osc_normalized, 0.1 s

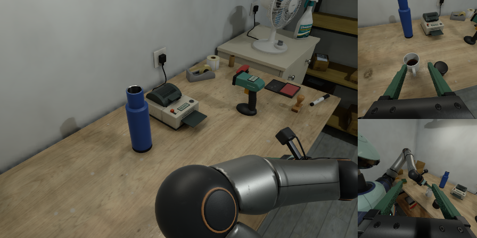R 282 -88 420, 1 98 -18, 100 0 4, 80. L 408 248 195, 65 43 -63, 58 -81 4, 56. Camera 25 432 672, 78 -5 -63, -7 -100 0

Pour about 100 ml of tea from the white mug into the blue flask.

[0.000, 0.000, 0.000, 0.000, 0.000, 0.000, -1.00, -0.023, -0.005, -0.132, 0.000, 0.040, 0.082, -0.21]
